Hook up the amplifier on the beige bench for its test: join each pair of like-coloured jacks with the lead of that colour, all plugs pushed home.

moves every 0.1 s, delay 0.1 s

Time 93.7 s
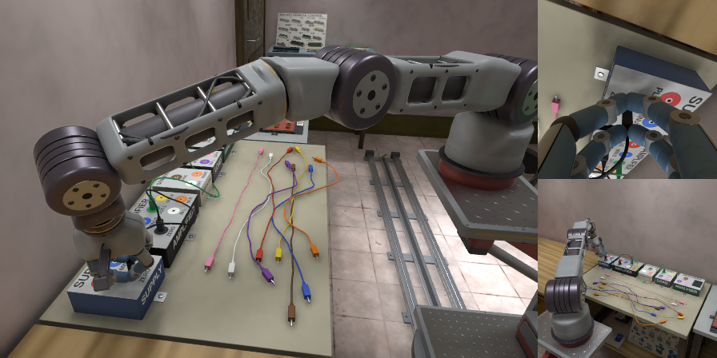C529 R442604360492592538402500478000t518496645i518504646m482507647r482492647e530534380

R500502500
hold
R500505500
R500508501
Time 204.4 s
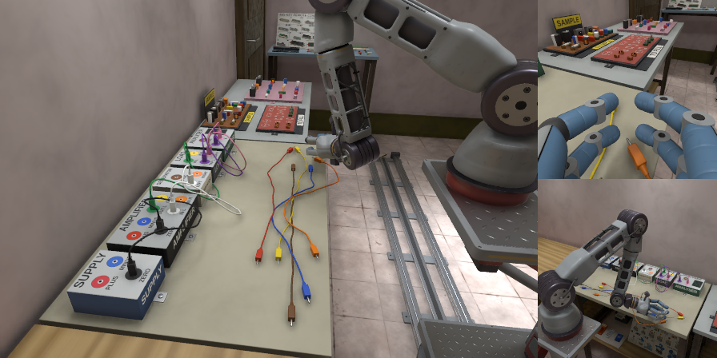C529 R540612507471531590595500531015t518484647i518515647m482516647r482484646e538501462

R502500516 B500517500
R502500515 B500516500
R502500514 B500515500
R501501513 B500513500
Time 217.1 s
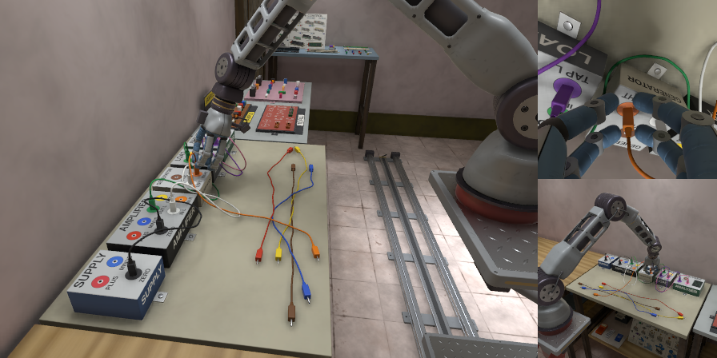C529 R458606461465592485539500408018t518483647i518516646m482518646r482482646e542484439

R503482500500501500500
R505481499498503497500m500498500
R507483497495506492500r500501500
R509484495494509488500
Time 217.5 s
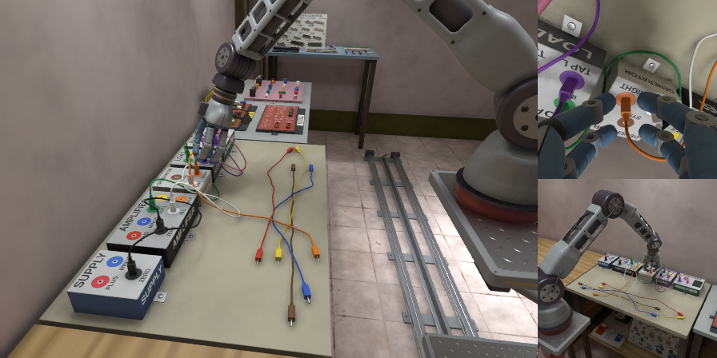C529 R460599461468593484535496406020t518482647i518518647m482519647r482481647e544480437

R512486493493511486500
R513488491492511486500
R515489490492512486500t500502500i500498500m500498500r500502500
R516490488492512485500t500501500i500499500m500499500
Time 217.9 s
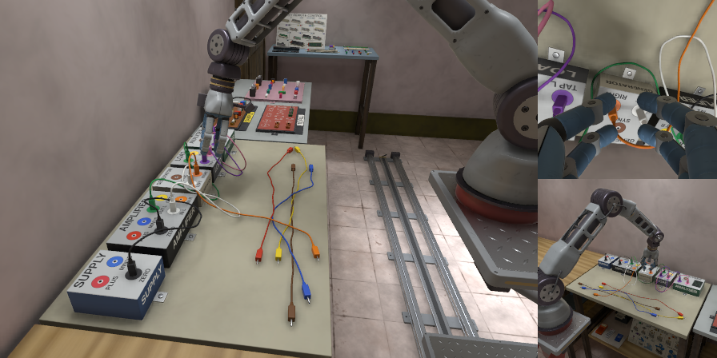C529 R466594457483596478517481403019t518482647i518517647m482518647r482482647e545478436

R517492487492512485500t500510496i500486495m500486495r500514495
R518494486492511485500t500502500i500499500m500499500r500502500
R518494484492511485500t500504499i500495498m500495498r500505498
R519495483492511485500t500511496i500484493m500484493r500516493
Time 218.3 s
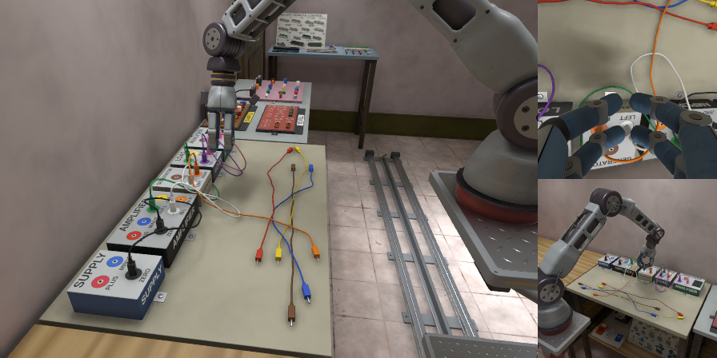C529 R474591451499595469496469405009t518487646i518512645m482512645r482488645e545479436

R520496482492512485500t500501500i500499500m500499500r500501500
R521497481492512486500t500496502i500506503m500506503r500494503
R521498480492512486500
R522499480492511485500
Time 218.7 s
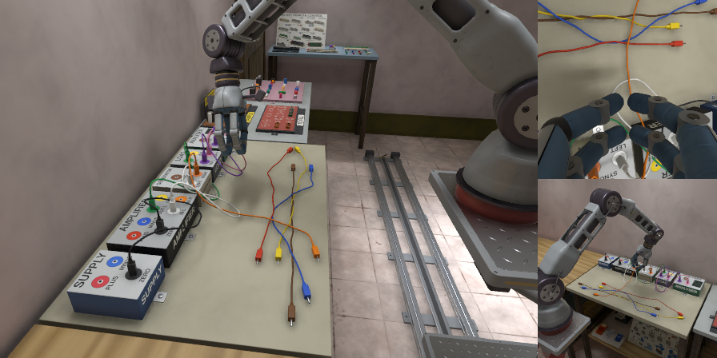C529 R482589443511590458473462412008t518487646i518512646m482512646r482488646e545478435

R522500479492511485500
R522501478491512485500
R523501477492512485500
R524503477492511485500
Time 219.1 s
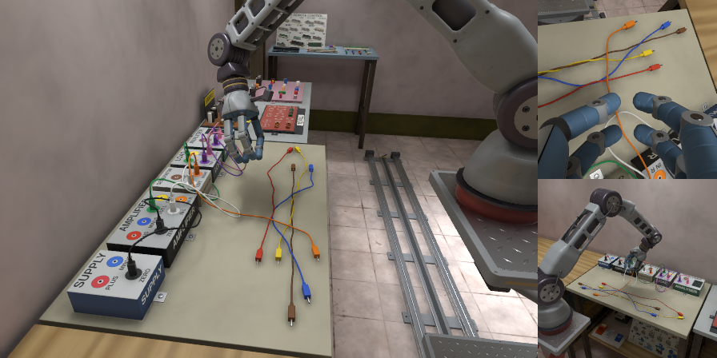C529 R492589434522581445450461423011t518486647i518514646m482514646r482486647e544479436

R524504476492511486500
R524506476492512486500
R525506475492512485500
R525507475492512485500
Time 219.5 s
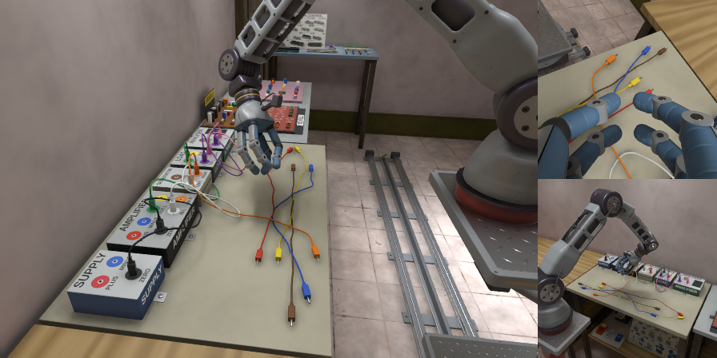C529 R502591423527569433431465436011t518486647i518514646m482514646r482486647e544479436

R525509474492512485500
R525511474492512486500
R525512474492511486500
R525513475492511486500
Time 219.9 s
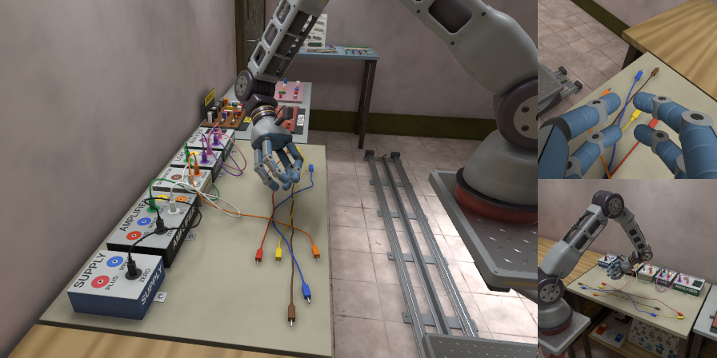C529 R512595412527555421416474453011t518486647i518514646m482514646r482486647e543482437

R524516475492512485500
R523519476492512485500
R521522478492511486500
R517523482493510488500
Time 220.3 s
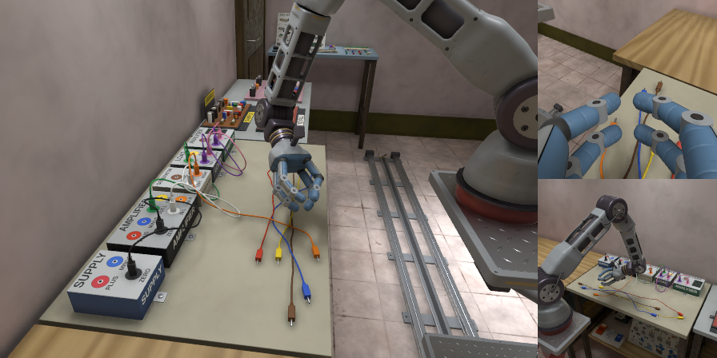C529 R522602402523541412405489470011t518486647i518514646m482514646r482486647e539489441

R513523486494509490500
R508521492495507492500
R504518496497505494500
R501511499498503496500
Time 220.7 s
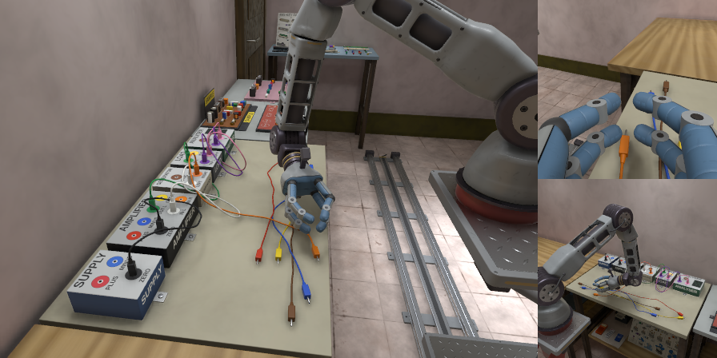C529 R525610398518532407402499480011t518486647i518514646m482514646r482486647e535499445

hold
R500501500500500500500
hold
R500501501
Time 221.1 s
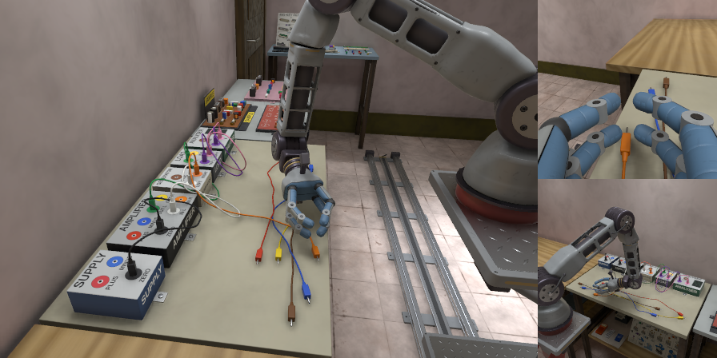C529 R525611398518531407402500481011t518486647i518514646m482514646r482486647e534500445

R501505503500501500500
R502510504500503500500
R502513504500505500500
R502515504500506500500
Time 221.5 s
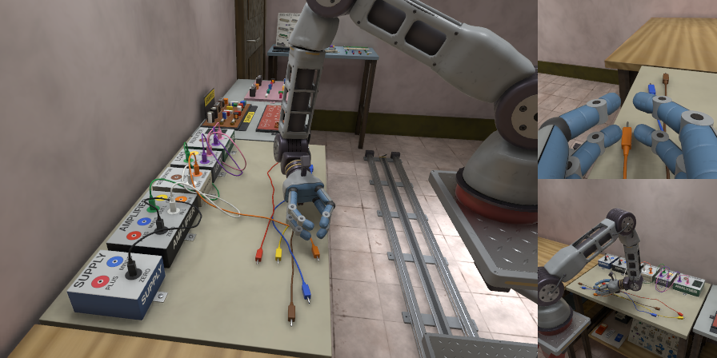C529 R526614399514531406401500485011t518486647i518514646m482514646r482486647e534503448

R501516503
R501514501
R500512500
R499508500
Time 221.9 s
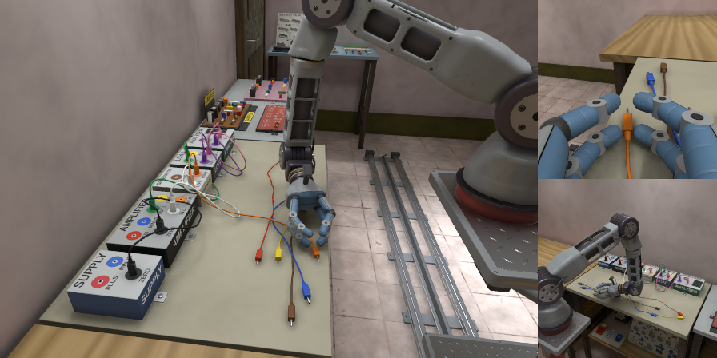C529 R526620400511531405401500488011t518486647i518514646m482514646r482486647e533508450

R499505500
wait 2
Rt500503500i500497500m500497500r500503500
Rt500505500i500495500m500495500r500505500
Rt500505500
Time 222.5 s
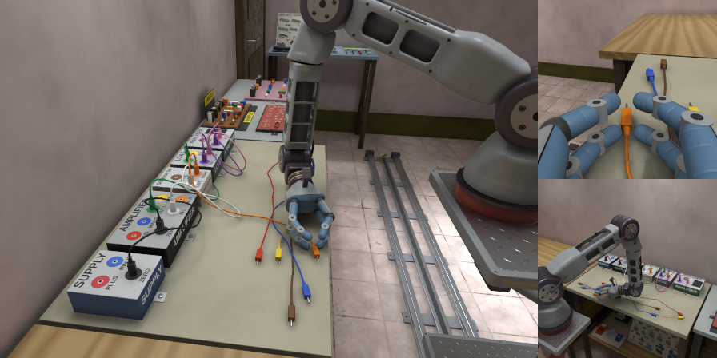C529 R526621400511531405401500488009t518488647i518513647m482514647r482487647e533509450

Rt500505500i500495500m500494500r500506500
Rt500505500i500495500m500494499r500507499
Rt500504500i500495500m500493499r500507499
Rt500503498i500495498m500493497r500508497
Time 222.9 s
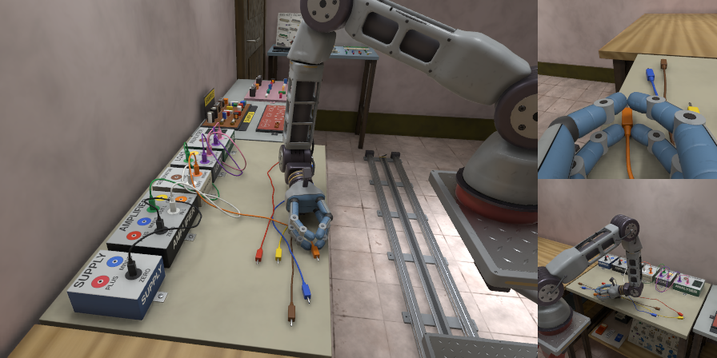C529 R526621400511531405401500488000t518494647i518508647m482510647r482489648e533509450

Rt500506496i500491495m500489495r500512494
Rt500503498i500496497m500494497r500508496
Rt500509496i500487494m500486494r500517493
R500500500503500500500t500522488i500470481m500468481r500534480
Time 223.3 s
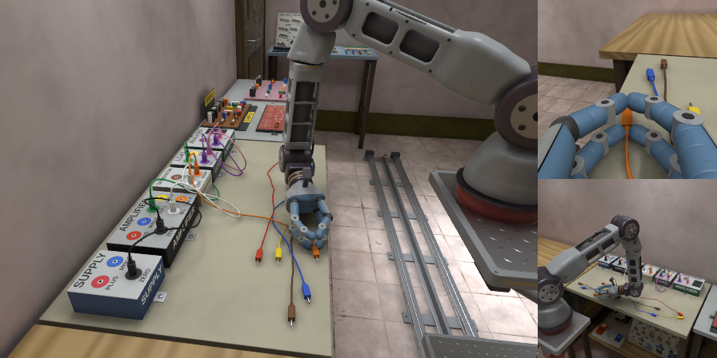C529 R526621400511531405401500488000t518494646i518506646m482508647r482490647e533509450

R500498499507500501500t500532478i500457465m500455464r500547463
R500497498509500502500t500532477i500456463m500454462r500548461
R500497498509500502500t500531477m500455462r500547461
R500499499507500501500
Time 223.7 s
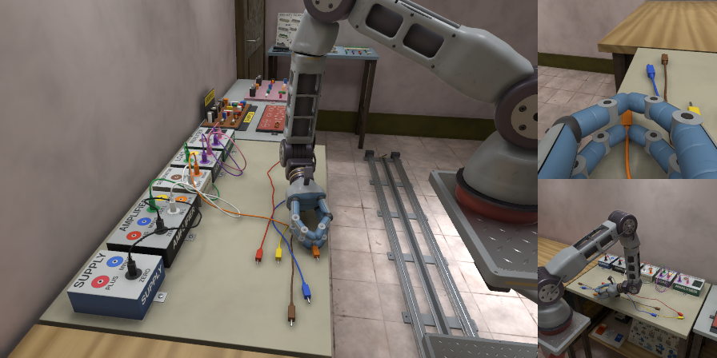C529 R526621399511541409401500488000t518497645i518506646m482507646r482491647e534502447

R500499499504500500500
R500498499502500500500
R500496499503500500500
R501492500503500500500
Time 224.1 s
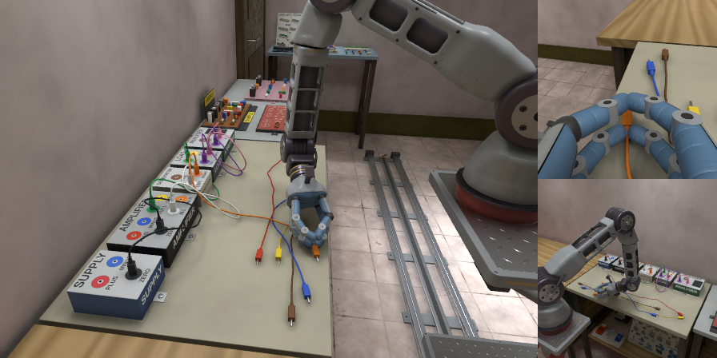C529 R526620399510545411401500488000t518497645i518506646m482507646r482491647e535499446

R501487501
R499481504502499501500
R495475506503498502500
R490468508506497504500
